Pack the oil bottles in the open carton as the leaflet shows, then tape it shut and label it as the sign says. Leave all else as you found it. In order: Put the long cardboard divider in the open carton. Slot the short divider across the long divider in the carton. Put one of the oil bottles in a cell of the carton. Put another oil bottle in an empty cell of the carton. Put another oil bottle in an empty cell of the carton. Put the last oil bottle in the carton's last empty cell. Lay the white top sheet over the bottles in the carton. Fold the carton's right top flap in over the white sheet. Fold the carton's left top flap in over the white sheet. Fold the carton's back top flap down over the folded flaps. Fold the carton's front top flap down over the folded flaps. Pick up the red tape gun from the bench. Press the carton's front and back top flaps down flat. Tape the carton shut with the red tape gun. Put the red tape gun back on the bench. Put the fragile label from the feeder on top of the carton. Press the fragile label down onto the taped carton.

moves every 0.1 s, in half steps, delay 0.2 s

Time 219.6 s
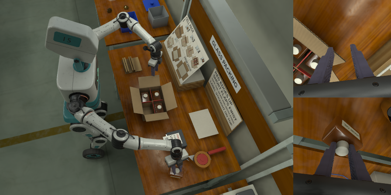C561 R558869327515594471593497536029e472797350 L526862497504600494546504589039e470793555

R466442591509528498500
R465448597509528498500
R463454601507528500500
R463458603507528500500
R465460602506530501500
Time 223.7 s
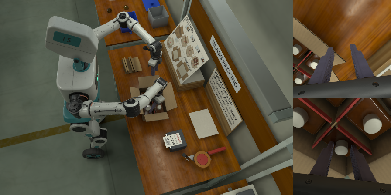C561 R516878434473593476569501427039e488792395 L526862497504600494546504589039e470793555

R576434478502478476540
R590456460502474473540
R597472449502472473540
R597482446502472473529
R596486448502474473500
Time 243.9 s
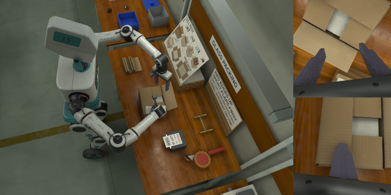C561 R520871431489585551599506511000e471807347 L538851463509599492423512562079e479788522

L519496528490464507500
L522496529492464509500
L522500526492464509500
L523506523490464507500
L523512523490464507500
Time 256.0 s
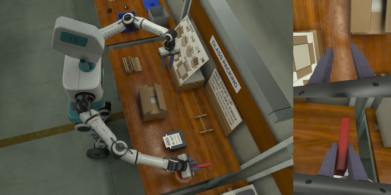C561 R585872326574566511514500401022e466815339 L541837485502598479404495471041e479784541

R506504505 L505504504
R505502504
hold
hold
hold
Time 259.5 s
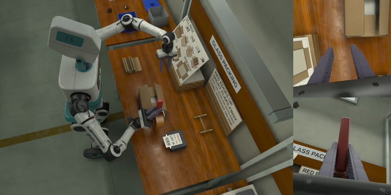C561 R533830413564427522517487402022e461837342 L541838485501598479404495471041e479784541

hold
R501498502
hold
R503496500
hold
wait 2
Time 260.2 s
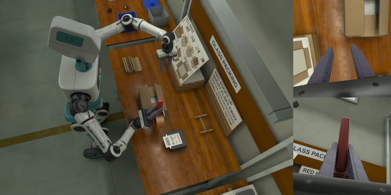C561 R533830413565427522517486402022e461837342 L541838485501598479404495471041e479784541

L470510480497512500540
L440518458494524499540
R498498501 L425518444490530497540
L422518441489532496531
L433530448488528494500
L448544461488524494500
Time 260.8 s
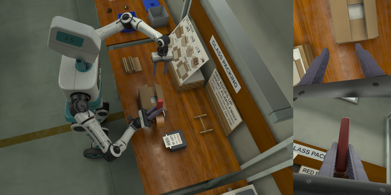C561 R533830413565427522517486402022e461837342 L528841475499597474401496489080e477786547

L471556479492518496500
L490564493496510498465
R501498502499500498500 L499562498
L500554500e504520502
L500546500e503512500
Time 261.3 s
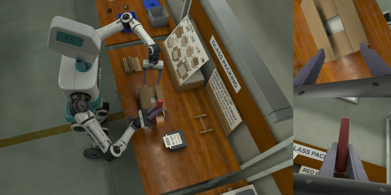C561 R533830413565427522517486402022e461837342 L519855468498595468400500506082e477794552

L498540501
L498538501
R500498500 L500540500
L500540500
L498540501
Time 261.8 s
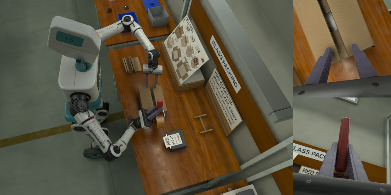C561 R533830413564427522517486403022e461837342 L519866468498595468400500506047e478798552

L498528501
hold
hold
hold
R498498517499500498500
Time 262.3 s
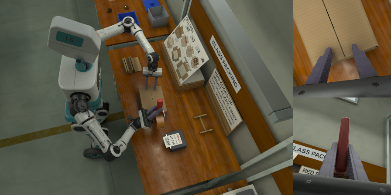C561 R533830413564427522517486403022e461837342 L519872468499595467400501506047e478800552

R496498531
R497498532499500498500
R497496525
R496496521
R496496518
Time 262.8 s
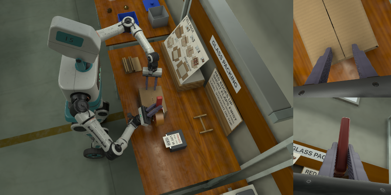C561 R532829419564426522517485403022e464839345 L519872468499595467400500506047e478800552

hold
hold
R501498504
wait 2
R500496503
R500494503
R500482503
R500470503
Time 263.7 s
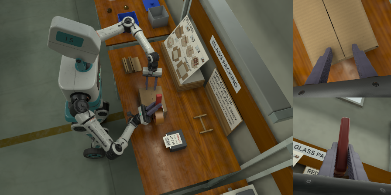C561 R532829421563427525517482403022e464839346 L519872468498595468400500506047e478800552

R500464503
R500464503
R500464503
R500464503
R498468504e508486501
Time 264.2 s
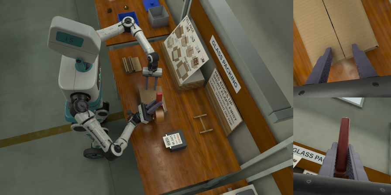C561 R532821421563427525517482403022e463836343 L519872468498595468400500506047e478800552

R498472507504498499500e508490504
R497478512502500499500e505496504
R498484517500500500500
R497490520496500501500
R497494520493500498500 L500506503
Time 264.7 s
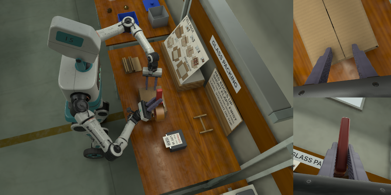C561 R531815423563426525517481403022e464833343 L519872468499595468400501506047e478800552

R496496521493498498500
R497496522492498499500
R497498522492500499500
R497500522492500499500
R497500522493500498500
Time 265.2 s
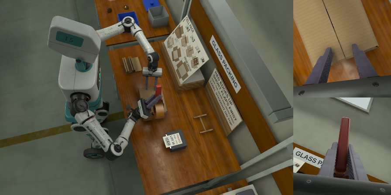C561 R530815428562428531517473405022e464832343 L519872468499595467400500506047e478800552

R497500525494500499500
R497502525494500499500
R495504526496500501500
R496506528496500501500e514500512
R498506527494498499500
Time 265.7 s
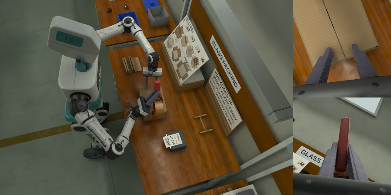C561 R528815436561430537516465408022e466833344 L519872468498595467400500506047e478800552

R498506527493500498500
R497506525493500498500
R497506525494500499500
R497506525494500499500
hold
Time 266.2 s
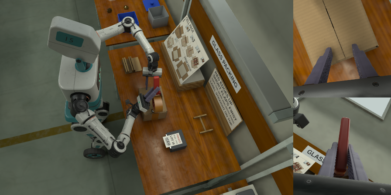C561 R527816442559432542516458410022e469833347 L519872468498595467400500506047e478800552

R500502503
hold
R500502500501500502500
hold
R502502499 L500498503
L499468508
R500502503500500500500 L502432513
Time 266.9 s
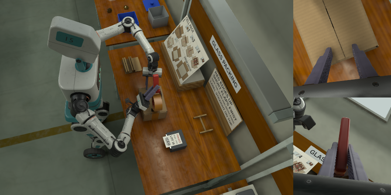C561 R527816444559432543516457411022e469833348 L519872468498595468400500506047e478800552

R496508521494500499500 L509422518498502504500
R495514539489500498500 L519436526496504505500
R495516549489500498500e519504526 L543470537494504505500
R493518550489500498500e521504527 L563500550491506504500
R493520550489500498500e518508527 L572508561487508500500
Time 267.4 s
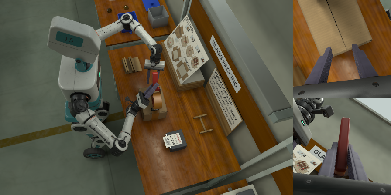C561 R526818451558435549515449415022e472833351 L524856475495594465400498508047e477796554

R492520549489500498500e515512526 L570502565485508494500
R490520550490498500500e516510528 L562494561486506488500
R492520549490498500500e516510528 L551490551488504487500
R492520549490500500500e516510531 L530494530493502490500
R492518549490500500500e516510531 L510500507
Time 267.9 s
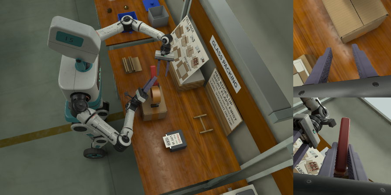C561 R523822467556442559513435425022e476833357 L542856492498588453401506514047e476802557

R491518547490500500500e514510532 L502500499
R491518547490500500500e514510532
R491518547492500499500e515508534
R493520548490500497500
R493522548492500499500
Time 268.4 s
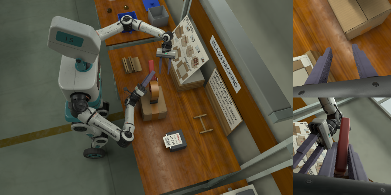C561 R521826479556449566511426434022e480834364 L542856492499588453401507515047e476802557

R492522546490500500500
R491524544490500500500
R491522544492500499500
R492522546493500500500
R492522546493500500500e510510540
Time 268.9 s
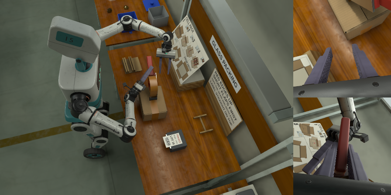C561 R518833493554459573509416446022e483835372 L542856492499588453401507515047e476802557

R492522546493500500500e510508540
R492522546494500499500e509510541
R492522546494500499500
R493522543493500500500
R491522544493500500500
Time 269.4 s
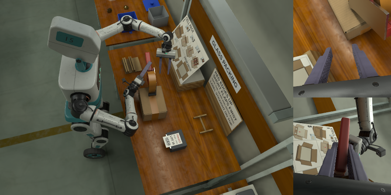C561 R516839506553467578507410458022e486835382 L542856492499588453401507515047e476802557

R492522546492500499500
R494520542494500499500
R493516538497500500500
R494514535497500500500
R494512532497500500500
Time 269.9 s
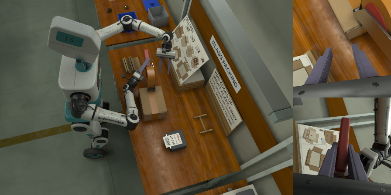C561 R514844517553475581505405468022e487836391 L542856492499588453401507515047e476802557

R493510530500500500500e500504533
R495508529500500500500
R495504526
R497502520
R496506515
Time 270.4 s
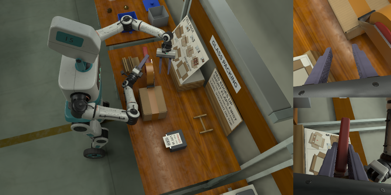C561 R513847525552479582505404472022e487836399 L542856492499588453401507515047e476802557

R499510508
R500518503 L500500500
R502528496
R502532493
R502528496
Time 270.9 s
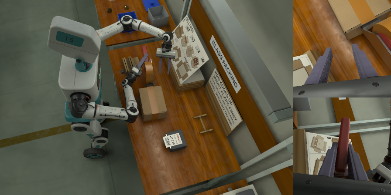C561 R512852528553476582506405468022e485841403 L543856492499588453401507515047e476802557

R502530496
R502530496
R503530498
R504522495
R504496482507500500500
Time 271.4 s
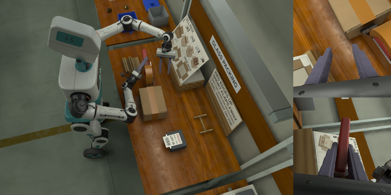C561 R512860528553476582506405468022e483845404 L543856492499588453401507515047e476802557

R509468468520500503500
R511454462525502503500e501500482
R512452456527502502500
R511452454527500502500
R511450454528500504500
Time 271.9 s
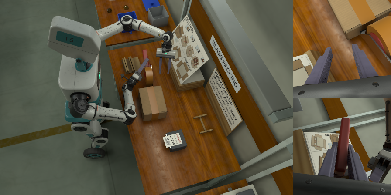C561 R513853521554461575509415449022e482848402 L542856492499588453401507515047e476802557

R511452452528500504500
R510456450527500502500
R510460450527500502500
R511460449528502504500
R509466453525502503500e499502488
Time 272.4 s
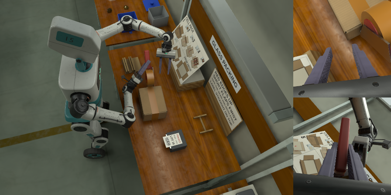C561 R516840507557442558514437423022e480851398 L543856492499588453401507515047e476802557

R507474460520500503500e500498490
R507488472510500500500e500498490
R505498486e501498492
Re503496490
hold
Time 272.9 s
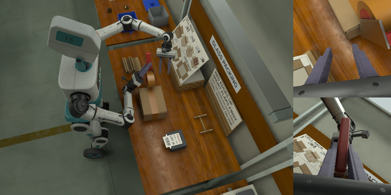C561 R517835501559435548516450415022e479853397 L542856492499588453401507515047e476802557

hold
hold
hold
L502498496
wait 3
R500504513490502497500
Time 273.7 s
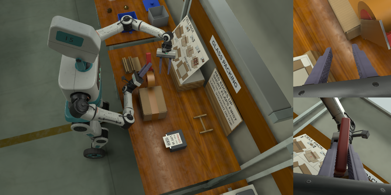C561 R517835500559435548516451415022e479853397 L543856492499588453401507515047e476802557

R496500531
R493488540490500497500
R493476538
R494452522
R498430507e521466491
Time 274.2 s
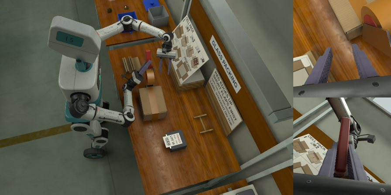C561 R516832508558437551514446417022e479852402 L543856492499588453401507515047e476802557

R501426502 L500500500
R500438500
R498464501
R498486501
hold
